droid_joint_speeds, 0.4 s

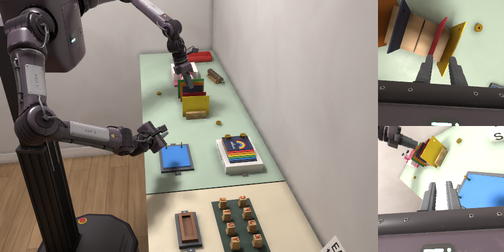R joints 19 50 -63 92 -13 25 75, 441 -52 152, 32 90 -28, 61 -43 -67, 17. L joints 90 63 -121 93 -44 -10 -34, 523 361 167, 29 -1 -96, 44 -88 15, 28. Torso joints 947. Base. Camera 620 -1291 913, -5 86 -51, 100 5 -2

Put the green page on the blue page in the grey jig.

[-0.02, 0.04, -0.17, 0.58, 0.39, -0.49, -1.14, 0.85, 0.11, 0.07, -0.08, -0.67, -0.19, 0.56, -1.00, 0.75, -0.002, 0.000, 0.000, 0.000]
